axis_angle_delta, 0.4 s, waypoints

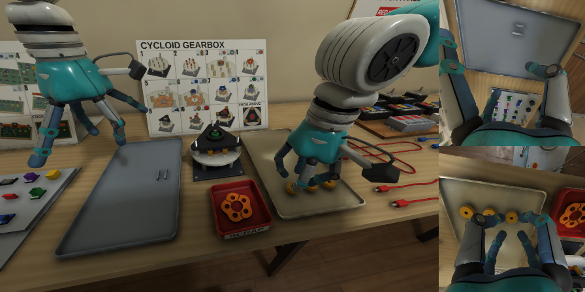R 327 -208 51, 1 0 -100, 62 79 0, 33, tips 0 -23 123, 23 0 123, 0 23 123, -23 0 123. L 428 156 131, 0 1 -100, -57 -82 -1, 62, tips 0 37 123, 96 0 108, 0 -38 123, -95 0 110. Base. Head -10 38. Camera 162 -15 286, 77 -14 -62, -18 -98 0

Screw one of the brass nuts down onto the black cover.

right position: 0.3 0.0 -3.4; gripper: 3.3; thumb: 0.0 0.0 0.0; index: 0.0 0.0 0.0; middle: 0.0 0.0 0.0; ring: 0.0 0.0 0.0
left position: 0.0 0.0 0.0; gripper: 6.2; thumb: 0.0 0.0 0.0; index: 0.0 0.0 0.0; middle: 0.0 0.0 0.0; ring: -0.2 0.0 -0.2
base: 0.0 0.0 0.0
